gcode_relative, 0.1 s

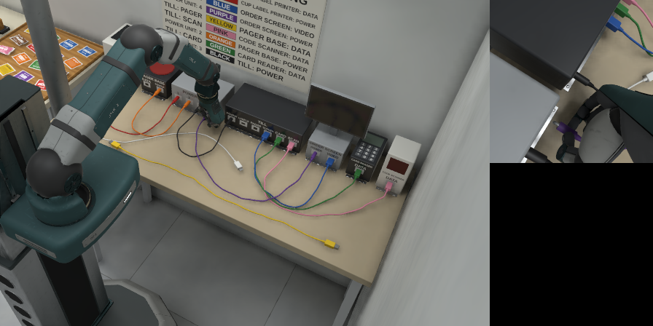R 95 606 877, -58 19 -79, 79 -11 -61, 1, tips 18 35 106, 19 55 108, 7 46 63. Base. Camera 694 -490 2039, -25 63 -74, 90 44 6

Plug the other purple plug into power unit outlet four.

G91 G1 X0.1 Y3.3 Z0.1 A0.0 B0.0 C0.0 S0.0
